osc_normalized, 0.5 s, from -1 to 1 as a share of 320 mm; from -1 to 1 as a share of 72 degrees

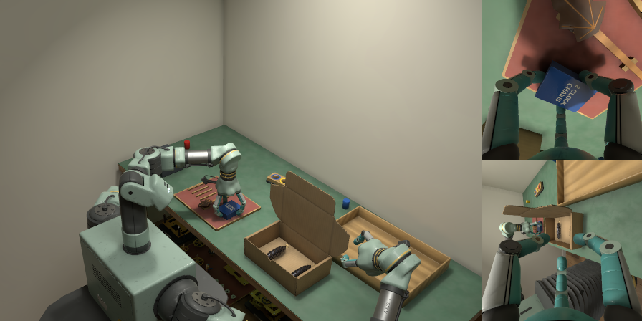R 548 -278 1041, 35 74 -58, -47 -39 -79, 44, tips 0 -31 147, 26 15 147, -26 15 147. L 572 320 829, 0 0 -100, 43 90 0, 61, tips 0 39 146, 32 -19 146, -34 -21 146. Base. Camera -423 -902 2016, 56 65 -52, 77 -64 2

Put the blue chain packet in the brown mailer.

[0.000, 0.001, 0.000, 0.000, 0.000, 0.000, 0.37, 0.000, 0.000, 0.000, 0.000, 0.000, 0.000, 0.000, 0.000, 0.000, -0.037, -0.142, 0.208, 0.000, 0.000, -0.022, 0.34, 0.000, 0.000, 0.000, 0.000, 0.000, 0.000, -0.002, 0.005, -0.001, 0.000, 0.000, 0.000]
